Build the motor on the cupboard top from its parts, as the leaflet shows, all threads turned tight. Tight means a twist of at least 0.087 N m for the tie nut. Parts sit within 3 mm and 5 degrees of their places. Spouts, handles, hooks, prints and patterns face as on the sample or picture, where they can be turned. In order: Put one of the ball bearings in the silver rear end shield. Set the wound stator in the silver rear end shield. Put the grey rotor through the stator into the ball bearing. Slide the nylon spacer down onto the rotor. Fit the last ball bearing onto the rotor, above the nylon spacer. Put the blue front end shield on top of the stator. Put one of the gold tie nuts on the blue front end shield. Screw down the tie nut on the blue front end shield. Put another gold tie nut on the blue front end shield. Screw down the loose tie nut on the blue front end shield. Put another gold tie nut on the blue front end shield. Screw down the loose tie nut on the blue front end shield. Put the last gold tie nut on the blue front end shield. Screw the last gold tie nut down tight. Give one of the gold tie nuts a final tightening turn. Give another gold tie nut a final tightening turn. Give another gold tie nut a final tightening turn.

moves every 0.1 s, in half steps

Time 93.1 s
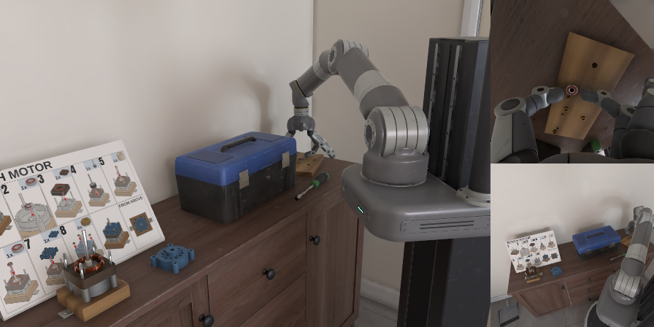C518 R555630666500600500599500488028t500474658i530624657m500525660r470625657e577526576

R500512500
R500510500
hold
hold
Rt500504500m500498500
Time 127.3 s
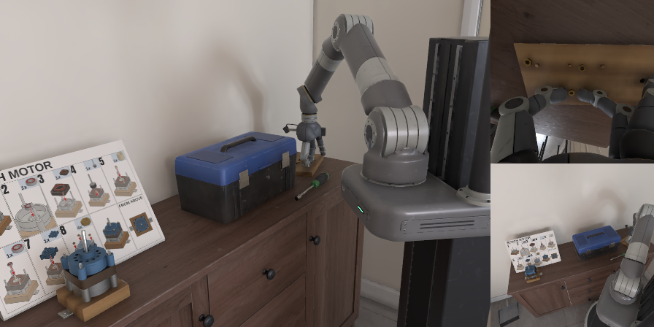C518 R560632646500600500539500592016t500479658i530624657m500518660r470625657e577507566

Rt500505500m500495500
hold
Rt500504500m500495500
Rt500504500m500495500
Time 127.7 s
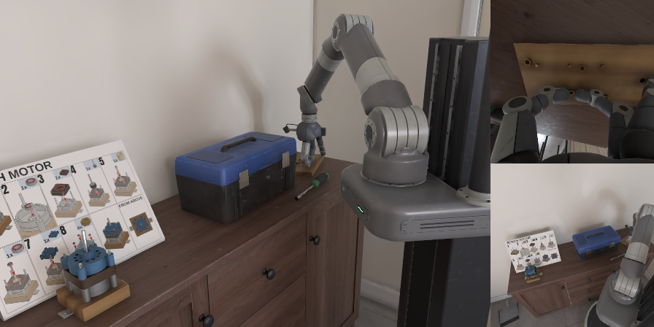C518 R560632646500600500539500592006t500484658i530624657m500513660r470625657e577507566

Rm500495500
Rt500499500m500499500
Rt500500499i500499501m500497498r500498502
Rt500501498i500493506m500496497r500493506
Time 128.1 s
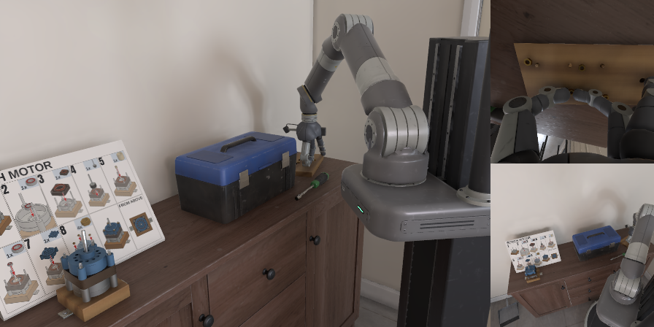C518 R560632646500600500539500592004t500484658i530624658m500511660r470624658e577507566

R500496500r500493506
R500488500t500503499i500492506m500496499r500492506
R500482500i500492506m500495498r500492506
R500480498t500504498i500492506r500492506
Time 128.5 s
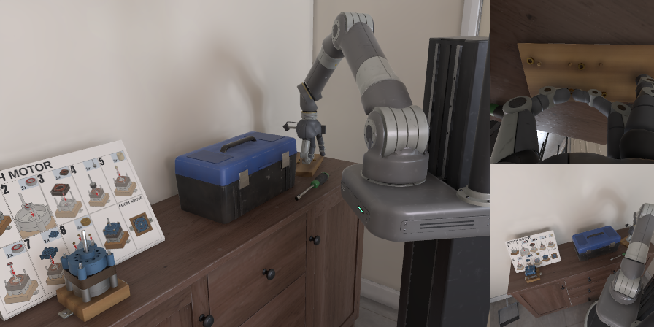C518 R560629646500600500539500592003t500484658i530614666m500510660r470614666e577506565

R500466498t500505498i500492505m500494497r500492505
R500448500i500492505m500493496r500492505
R500456500t500505497i500492505r500492505
R500482500i500492505r500492505
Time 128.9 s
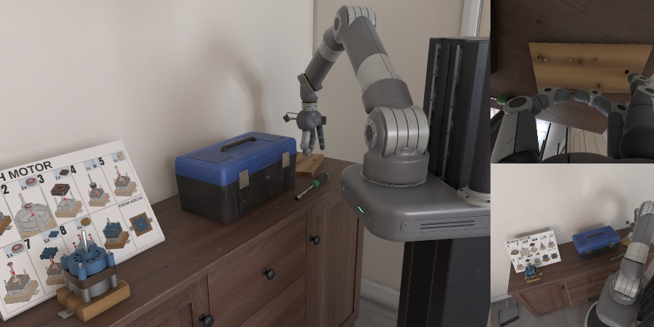C518 R560620646500600500539500592003t500485658i530604672m500511660r470604672e577502562

hold
hold
R495482493500498500500
R486462484500494500500
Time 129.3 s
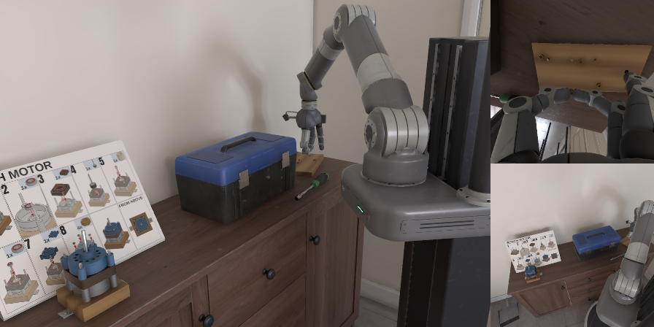C518 R559618645500600500538500593003t500485658i530600675m500511660r470600675e577501562

R475440471500490500500e504460466
R466424460502488500500i500498500r500498500
R461410454506484501500
R455406449510480503500i500498501r500498501
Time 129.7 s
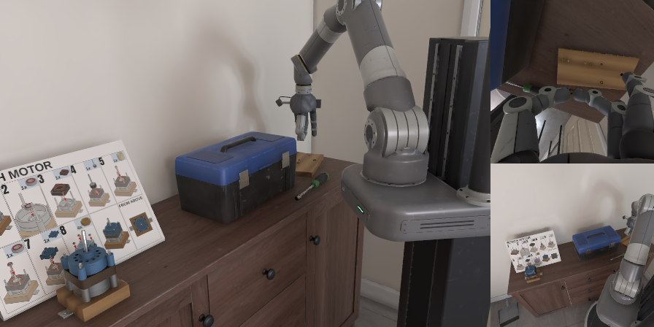C518 R551600636499600504527496596003t500485658i530597675m500511660r470597675e577489551

R452410443516478504500i500497501r500497501
R449420434522478504500
R441432428523476506500
R436442423525476507500
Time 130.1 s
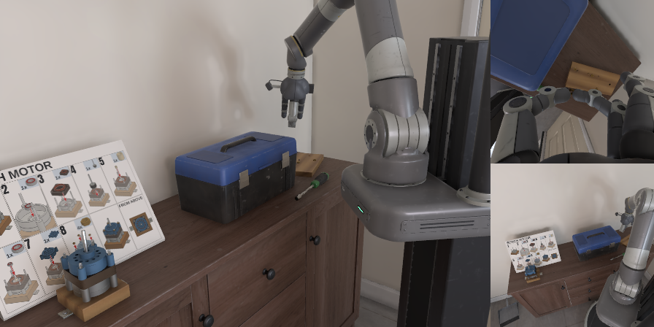C518 R539583622493597521510480597003t500485658i530594676m500511660r470594676e577474528

R434456419527474509500
R430466416527474509500
R431474414523472508500
R429482414521470508500
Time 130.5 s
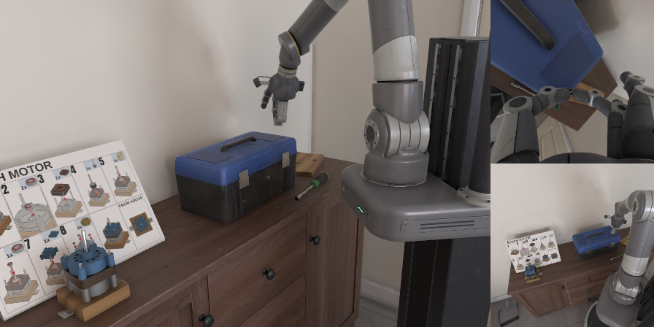C518 R523576603481591538492460591003t500485658i530594676m500511660r470595676e578465505

R427488414517470508500
R425492412512470505500
R425496414506468503500
R424498416502468498500
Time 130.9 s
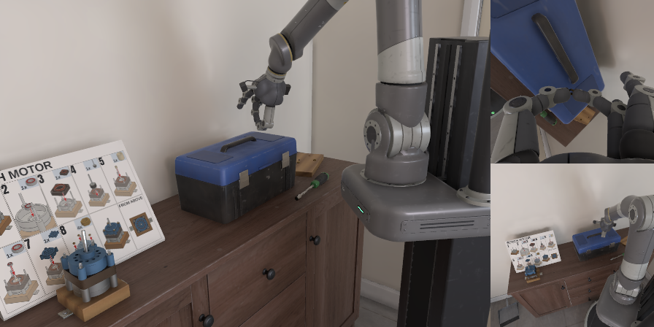C518 R506574584469586540472452583003t500485658i530594676m500511660r470595676e579463490

R427500414500468498500
R427500414500466498500
R427502412500466498500
R427502412500466498500
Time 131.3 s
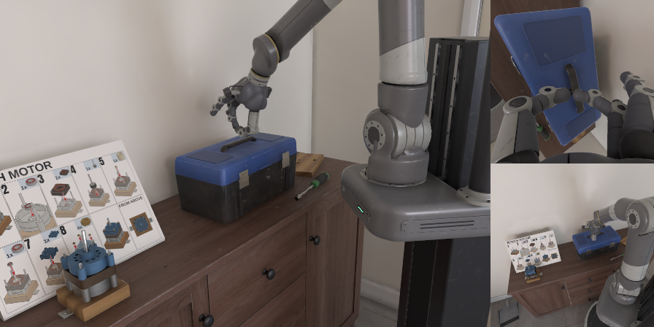C518 R489575564462587532451452572003t500485658i530594676m500511660r470595676e579463486

R429500410502466498500
R431500410502466498500
R433500409502466498500
R433500407502466498500
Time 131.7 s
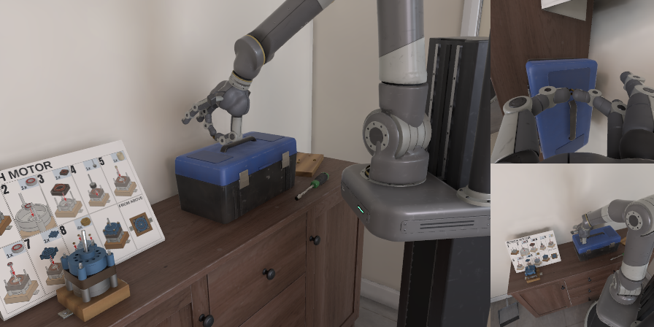C518 R474575543456587523433451555003t500485658i530594676m500511660r470595676e578463486

R436500405502466500500
R438500403502466500500
R442500403502468498500
R444502402502468498500
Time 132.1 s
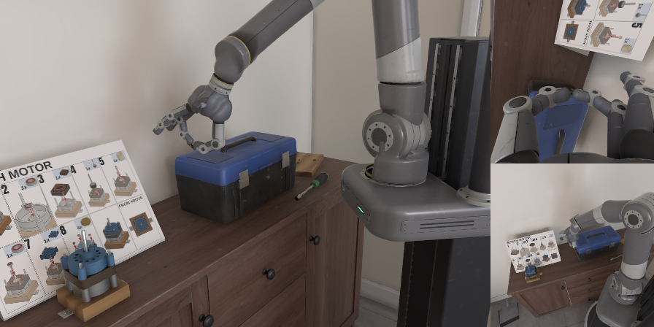C518 R460575521453587514420451535003t500485658i530594676m500511660r470595676e575464488

R444504400502468498500
R444508400503468494500e462508540
R442510399501468488500
R442512403500470482500
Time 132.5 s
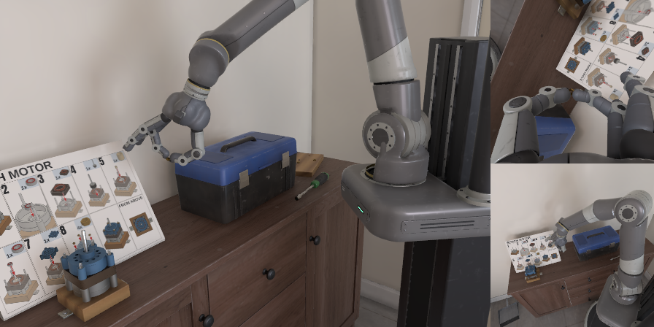C518 R448576498457590504411457514003t500485658i530594676m500511660r470595676e566466496

R444516400500470478500
R444518402501472476500
R444520404501474472500
R444524404503474472500
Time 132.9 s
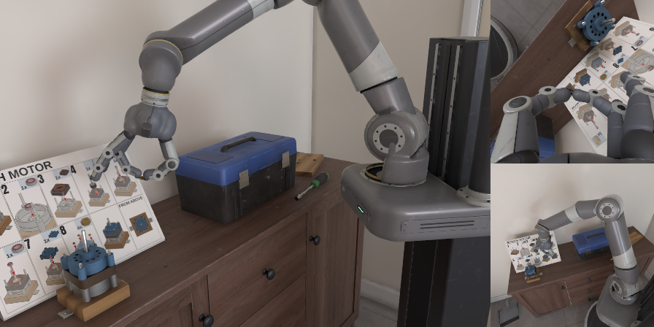C518 R436581476477597498403477493003t500485658i530594676m500511660r470595676e543475505

R444526402503474472500
R444526400505476474500
R444528402504478478500
R446532400504480484500
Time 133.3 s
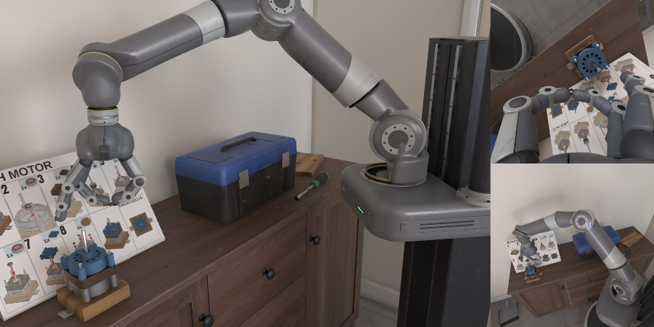C518 R423587454496600499403496475003t500485658i530594676m500511660r470595676e516493497

R448534404503482490500e419588431
R451536410500482496500e433582433
R461540428500486500500e456564443
R473542449500490502500
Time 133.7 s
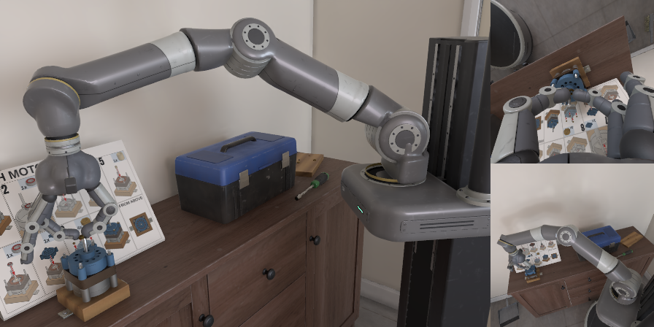C518 R414596436501600500407501463003t500485658i530594676m500511660r470595676e501511482

R486540476
R494536495
R500520502
R500504502
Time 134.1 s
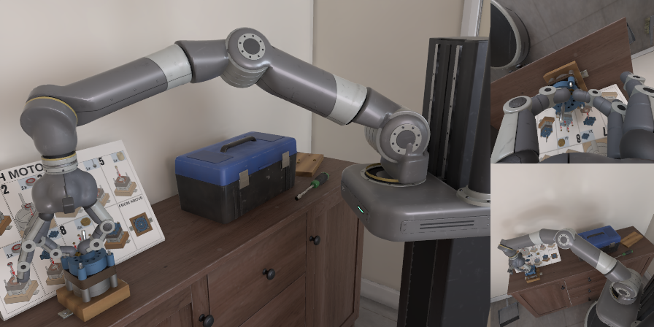C518 R413603434500600500408500462003t500485658i530594676m500511660r470595676e499516479

hold
R500500500500500500500
R500500500
R500500500
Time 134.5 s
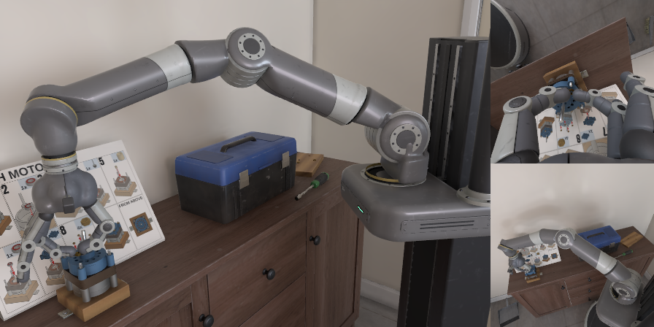C518 R413603434500600500408500462003t500485658i530594676m500511660r470595676e499516479

R500508500t500506496m500493497
R502516500
R502520500
R502518500
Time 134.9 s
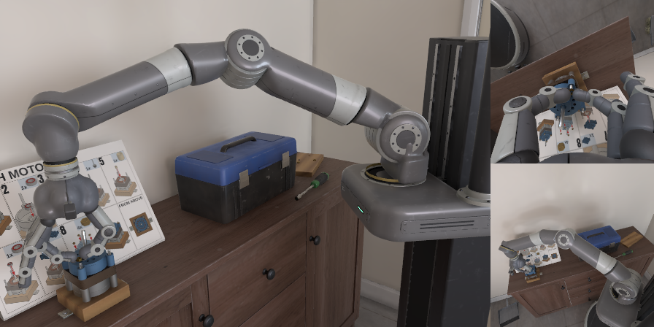C518 R413606434500600500408500462003t500485658i530594676m500511660r470595676e498516480

hold
hold
R500500500
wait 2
R500502502
